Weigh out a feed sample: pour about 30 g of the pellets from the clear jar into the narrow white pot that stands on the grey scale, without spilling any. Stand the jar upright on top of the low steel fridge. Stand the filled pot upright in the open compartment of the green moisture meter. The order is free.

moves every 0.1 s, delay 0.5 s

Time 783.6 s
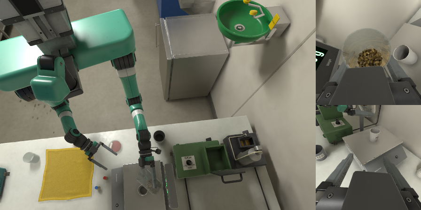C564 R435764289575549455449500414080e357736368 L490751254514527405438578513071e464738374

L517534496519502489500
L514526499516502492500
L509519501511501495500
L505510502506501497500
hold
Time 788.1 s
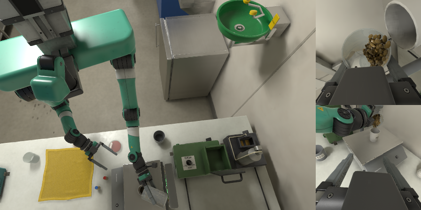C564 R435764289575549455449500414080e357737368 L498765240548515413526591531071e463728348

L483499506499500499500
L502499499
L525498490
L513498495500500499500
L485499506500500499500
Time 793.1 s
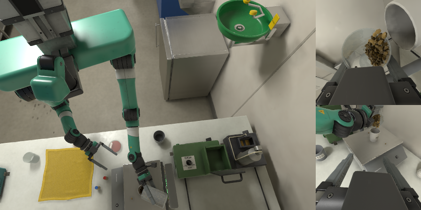C564 R435764289575549455449500414080e357737368 L498764240548513413529591529071e463728348

L522498491
L501501500
L488502505
hold
hold
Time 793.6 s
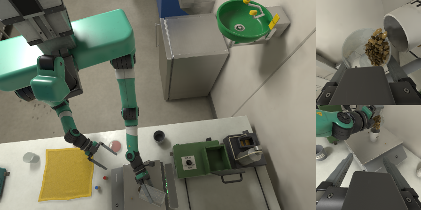C564 R435764289575549456449500414080e357737368 L497764241548513413529591529071e462729349

L499499500
hold
hold
L490499504500500499500
L485499506
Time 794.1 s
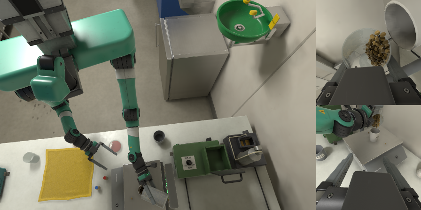C564 R435764289575549455449500414080e357737368 L498764240548513413529591529071e463727348

L502500499
L525499490499500499500
L522499491
L501500500
L487502505
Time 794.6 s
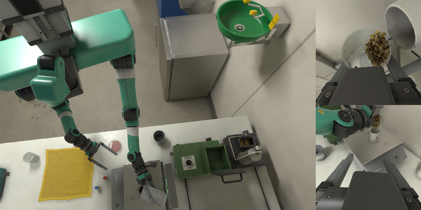C564 R436764289575549455449500414080e357737368 L496764241548513413529591529071e463728348

L491500504
hold
hold
L500500500
hold
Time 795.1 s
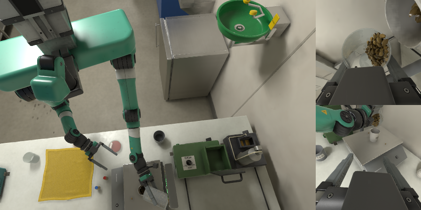C564 R435764289575549455449500414080e357737368 L499764240548512413530591529071e464726346

hold
L501502499502500504500
L503505499503500508500
L504507499505500511500
L504509498505500513500
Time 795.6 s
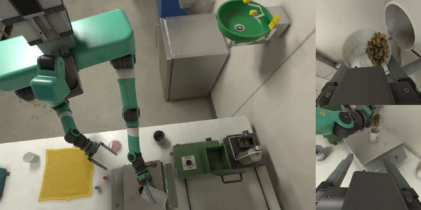C564 R435764289575549455449500414080e357737368 L498764241548512413530591529071e463727348

L503509498506500514500
L504509498506500515500
L503509499506500515500
L502509499506500516500
L502509499507500517500
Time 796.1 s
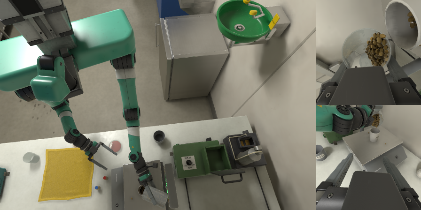C564 R435764289575549456449500414080e357737368 L499766240547520414521592533071e464728348

L502510499507500519500
L501509498508501520500
L501507498508501521500
L501503498507500521500
L500498498504499521500
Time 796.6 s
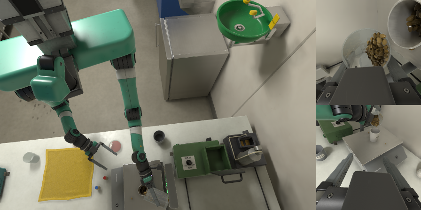C564 R435764289575549455449500414080e357737368 L501770240540538417499591541071e466728349

L498489498496497518500
L495480498489494514500
L492476501485492512500
L489474503484492512500
L487476508484492514500
